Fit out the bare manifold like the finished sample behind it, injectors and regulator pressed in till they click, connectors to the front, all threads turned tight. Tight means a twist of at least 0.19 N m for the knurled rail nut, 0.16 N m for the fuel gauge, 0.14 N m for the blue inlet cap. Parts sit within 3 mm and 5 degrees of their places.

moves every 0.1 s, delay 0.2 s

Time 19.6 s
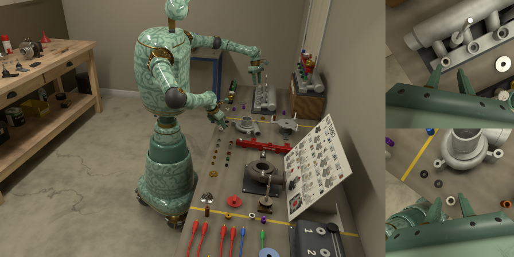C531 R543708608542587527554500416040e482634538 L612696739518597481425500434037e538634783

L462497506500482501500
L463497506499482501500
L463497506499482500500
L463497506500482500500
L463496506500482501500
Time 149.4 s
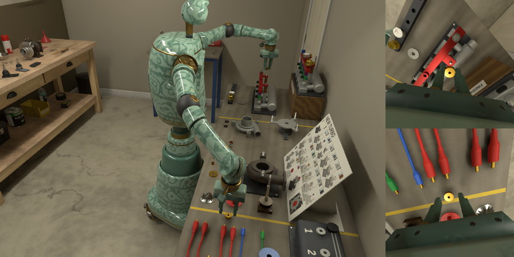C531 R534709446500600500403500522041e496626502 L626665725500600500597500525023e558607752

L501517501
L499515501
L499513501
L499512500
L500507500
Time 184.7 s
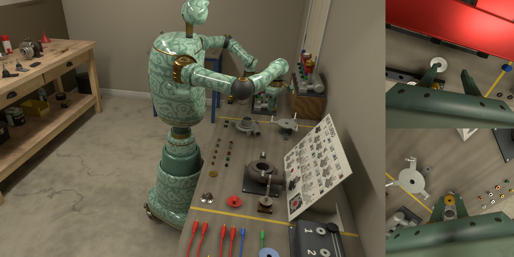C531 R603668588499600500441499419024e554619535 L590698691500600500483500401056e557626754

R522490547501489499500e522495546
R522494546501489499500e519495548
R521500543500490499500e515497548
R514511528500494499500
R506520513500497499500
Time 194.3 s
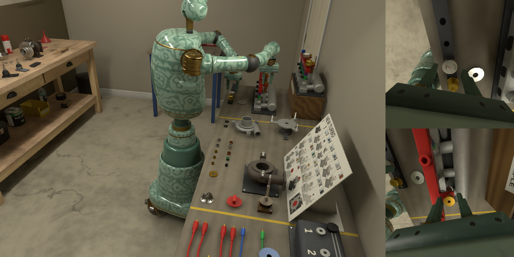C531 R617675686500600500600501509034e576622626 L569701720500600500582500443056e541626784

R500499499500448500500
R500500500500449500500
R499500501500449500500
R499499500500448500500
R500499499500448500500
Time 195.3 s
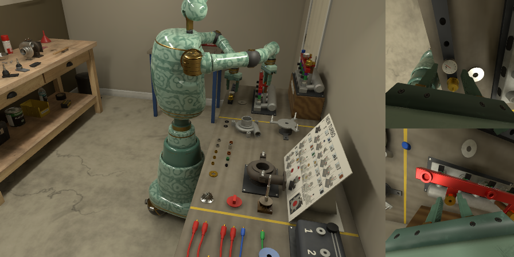C531 R617675685500600499453501588034e576617626 L569701720500600500582500443056e541626784

R500499500501448500500
R499500499500448500500
R500500500500448500500
R500499500500448500500
R499499500500448501500
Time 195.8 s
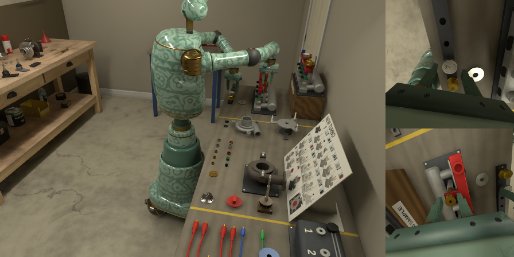C531 R617675685501600500401501510034e576614626 L569701720500600500582500443056e541626784

R499499500500448501500
R500499500500448500500
R500499500500449500500
R499500500500448500500
R499500499500460500500
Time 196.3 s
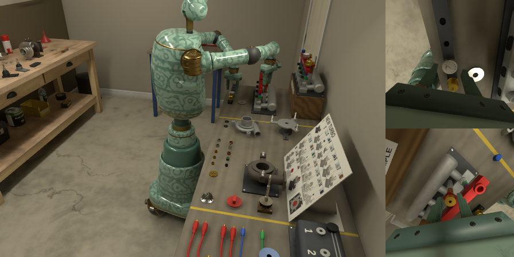C531 R617675686500600500436500423034e576612627 L569701720500600500582500443056e541626784

R499500499500481501500
hold
R500499500500500500500
R500499500500500500466
hold
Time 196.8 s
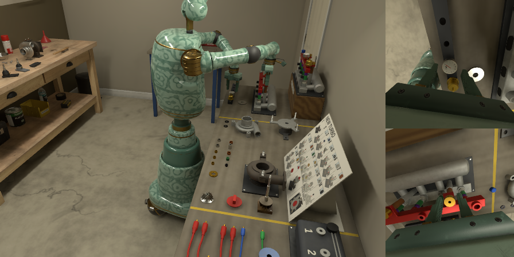C531 R617675685500600500478500403034e576612627 L569701720500600500582500443056e541626784

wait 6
R499500499
hold
hold
R499500499500523500500e501506498
R499500499500547500500
R499500499500555499500
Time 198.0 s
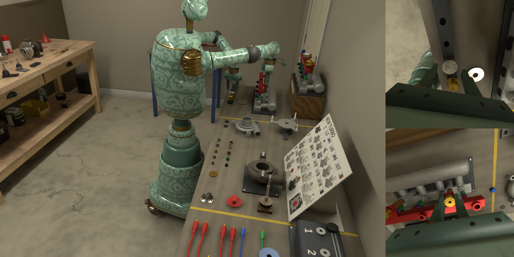C531 R617675685500600500474500404023e576613626 L569701720500600500582500443056e541626784

R499500500500555499500
R499500500500556500500
R500500500500556500500
R500500500500555499500
R500500500500555499500
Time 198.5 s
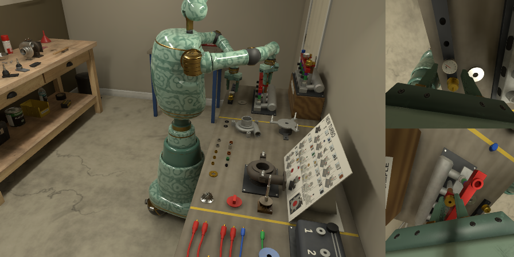C531 R617675685500600500404500473023e576614626 L569701719500600500582500443056e541626784

R501500500500556500500
R501500500500556499500
R501500500500555499500
R502500500500556499500
R502500500499556499500e499508501
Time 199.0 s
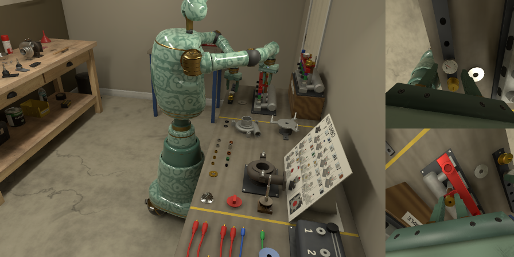C531 R617675685500600500428500570023e576616625 L569701720500600500582500443056e541626784

R502500499499556499500
R502500499500555499500
R501500499500555499500
R501500499500556500500
R501500499499556500500
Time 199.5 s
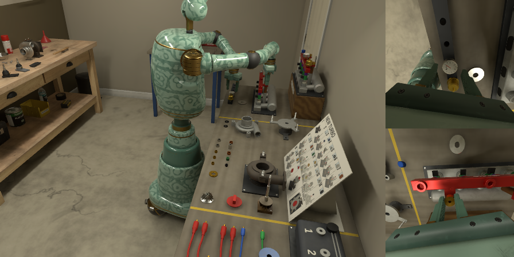C531 R617675686500600500524500597022e576619625 L569701720500600500582500443056e541626784

R501500498499556499500
R501500498499555499500
R501500498499555500500
R501500498499556500500
R501500498499556500500e498509501
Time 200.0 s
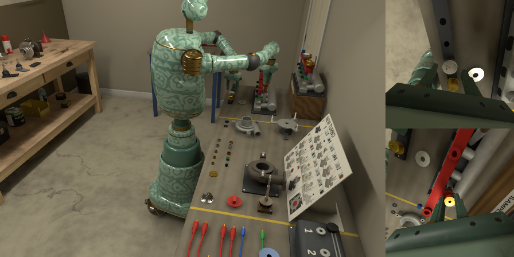C531 R617675686500600500596500528022e576622626 L569701720500600500582500443056e541626784

R500500498499556500500
R500500498499555500500
R500500498500552500500
R500500498500533500500
hold
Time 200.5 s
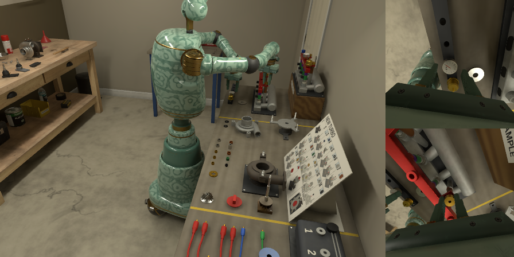C531 R617675686500600500573500431022e576626626 L569701720500600500582500443056e541626784

hold
hold
R500500498499500500512
hold
hold
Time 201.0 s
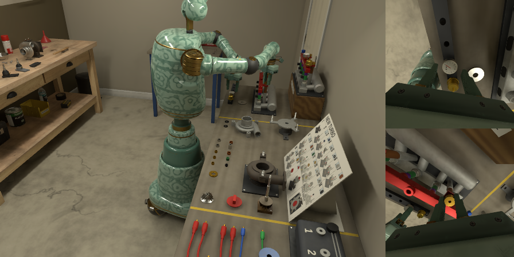C531 R617675686500600501558501418025e575627626 L569701720500600500582500443056e541626784

hold
R499499501501488500500
R499499500501467500500
R500499499500453500500
R500500500500449500500
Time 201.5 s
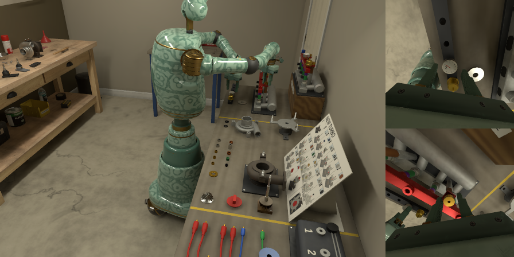C531 R617675685500600500569501427034e576626626 L569701720500600500582500443056e541626784

R499500500500448500500
R499499500500448500500
R500499500500448500500
R500499500500448500500
R499500500500448500500
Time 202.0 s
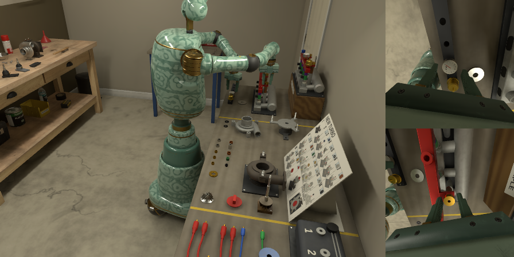C531 R617675685500600500599500515034e576622626 L569701720500600500582500443056e541626784

R499499499500448500500e501498499
R500499499500448501500
R500500500500448501500
R500499501501448500500
R499499500501449500500
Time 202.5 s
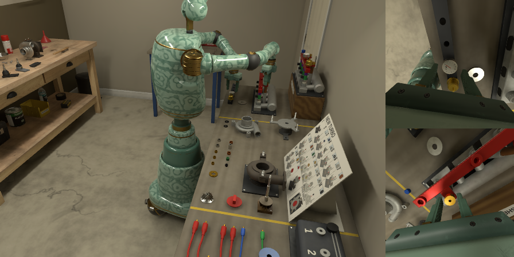C531 R617675685500600499542501591034e576619626 L569701719500600500582500443056e541626784

R499499499500449500500
R500500499500448500500
R500500500500448500500
R500499500500448500500
R499499500500448500500
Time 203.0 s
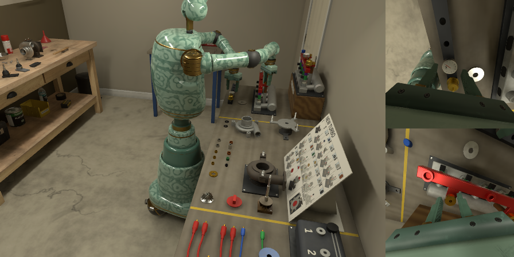C531 R617676685500600500448500586034e576616626 L569701720500600500582500443056e541626784

R499500500500448501500
R500499500500448501500
R500499500501448500500
R499499500501448500500
R499500499500448500500
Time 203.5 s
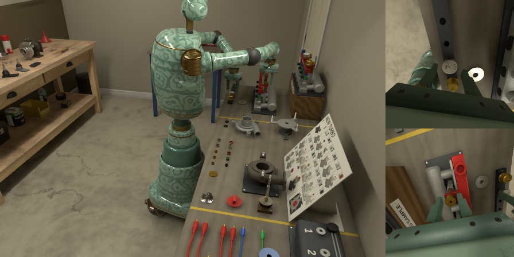C531 R617675685500600500400500504034e576614626 L569701720500600500582500443056e541626784

R500500500500448500500e500501501
R500499500500449501500
R499499500500449501500
R499499500500448500500
R500500499500460500500
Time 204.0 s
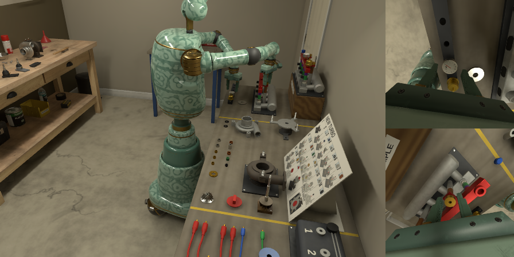C531 R617675685500600500441500420034e576613626 L569701720500600500582500443056e541626784

R500500499500481500500
R499499500500495500500
R499499500
R499499500500500500466
hold
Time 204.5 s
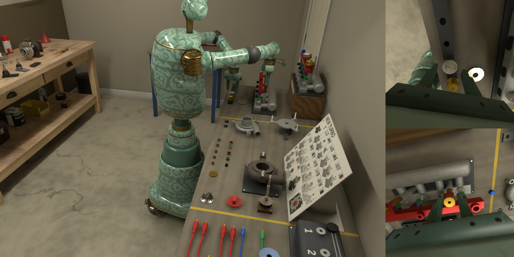C531 R617675685500600500484500401034e576612626 L569701720500600500582500443056e541626784

hold
R500500499
hold
hold
R500500499500524500500
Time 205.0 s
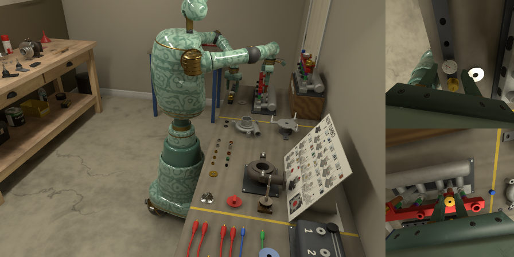C531 R617675686500600500484500401022e576612626 L569701720500600500582500443056e541626784

R500500499500547500500
R500500499500555500500
R500500499500555500500
R500500499500555500500
R500500499499556500500
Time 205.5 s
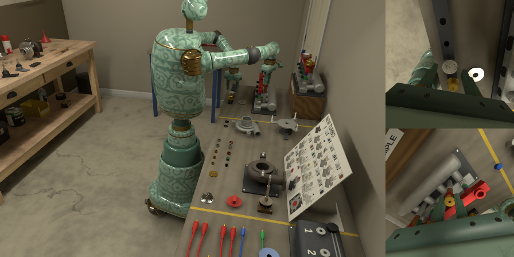C531 R617675685500600500420500440022e576613626 L569701720500600500582500443056e541626784

R500500499499555500500e500507500
R501500499499555499500
R501500499499556499500
R501500499499556499500
R501500499500555499500
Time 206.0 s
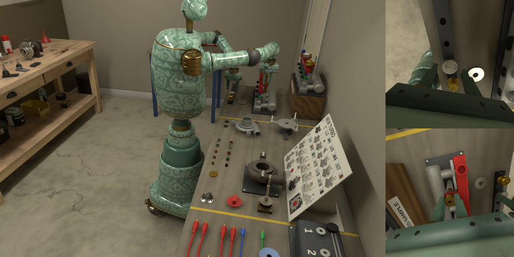C531 R617675685500600500408500539022e576616626 L569701720500600500582500443056e541626784

R501500499500555499500
R501500499499556499500
R501500499499556499500
R501500499499556499500
R502500499499555500500
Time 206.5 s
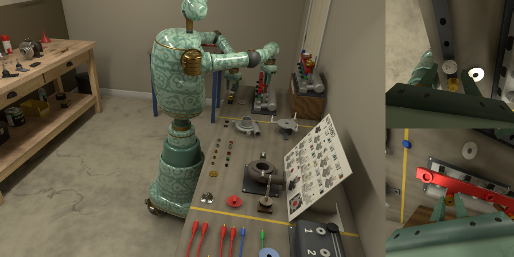C531 R617675686500600500488500599022e576618625 L569701720500600500582500443056e541626784

R502500499499555500500
R501500498499555499500e501508501
R501500498499555499500
R501500498499556500500
R501500498499556500500
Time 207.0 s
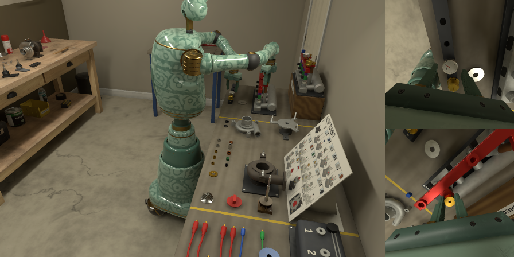C531 R617675686500600501579500561022e576621625 L569701720500600500582500443056e541626784

R501500498499556500500
R501500498499555500500
R501500498499555500500
R500500498499555500500
R500500498499552500500
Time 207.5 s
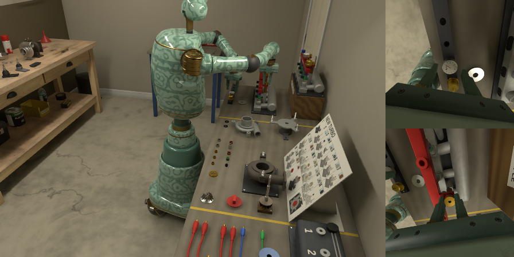C531 R617675686500600501592500461022e576624625 L569701720500600500582500443056e541626784

R500500498499533500500
hold
hold
hold
R500500498499500500512
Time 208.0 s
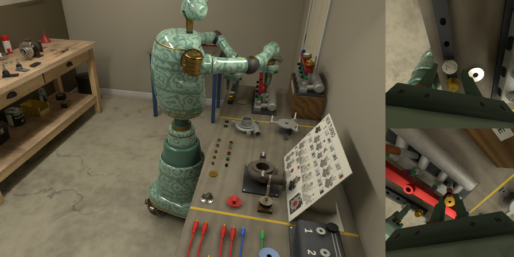C531 R617676686500600501563500422022e576626626 L569701720500600500582500443056e541626784

hold
hold
hold
R499499501500488501500
R499499501500467501500
R499500500500453500500e500498499
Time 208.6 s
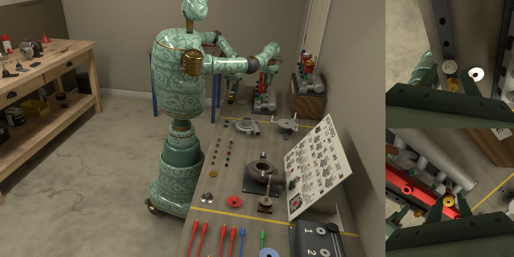C531 R617676685500600500564500423034e576625626 L569701719500600500582500443056e541626784

R500500499501449500500
R500499499501448500500
R499499500500448500500
R499500500500448500500
R500499500500448500500
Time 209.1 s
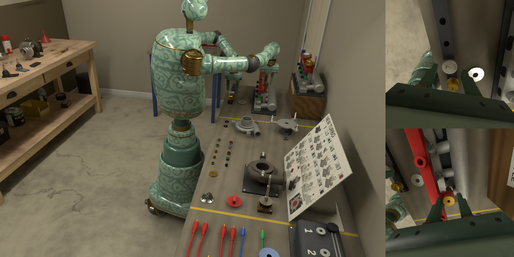C531 R617676685500600500600500501034e576623625 L569701720500600500582500443056e541626784

R500499500500448500500
R499499500500448500500
R499499500500448500500
R499500500500448500500
R500500500500448500500
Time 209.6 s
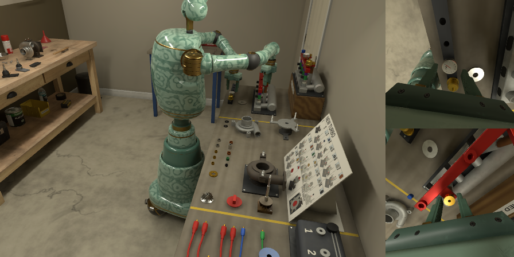C531 R617676685500600500554500584034e576619626 L569701720500600500582500443056e541626784

R500499499500449501500
R500499499500448501500
R500499500501448500500
R500499500501448500500e500500498
R499499500500448500500
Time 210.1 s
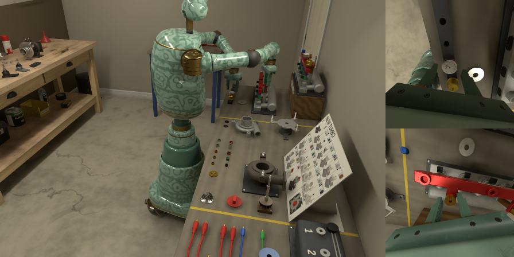C531 R617676685500600499460501592034e576616626 L569701720500600500582500443056e541626784

R499500500500448500500
R499500500500448500500
R500500500500448501500
R500499500500448501500
R500499500501448500500
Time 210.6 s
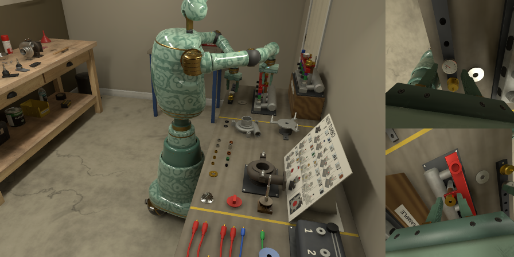C531 R617676685500600500402500518034e576615626 L569701720500600500582500443056e541626784

R499499499501449500500
R499500499500448500500
R500500500500448500500
R500499500500448500500
R499499500500448501500
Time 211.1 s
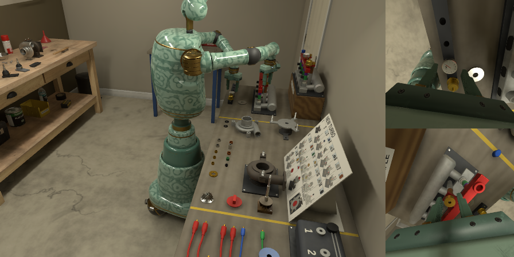C531 R617676685500600500430501428034e576613626 L569701719500600500582500443056e541626784

R499499500500460500500
R500499500500481500500
R500499499500495500500
hold
R499500500500500500466
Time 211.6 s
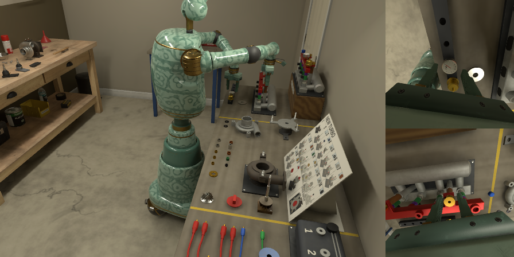C531 R617676685500600500489500401034e576612626 L569701720500600500582500443056e541626784

hold
hold
hold
hold
hold
R499500499500524500500
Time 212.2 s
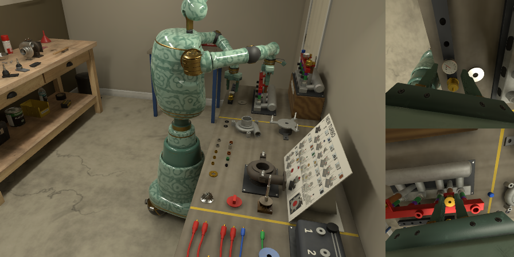C531 R617676686500600500490500401022e576612626 L569701720500600500582500443056e541626784

R499500499500547500500e502507499
R499500499500555500500
R500500499500555500500
R500500499499556500500
R500500499499556500500
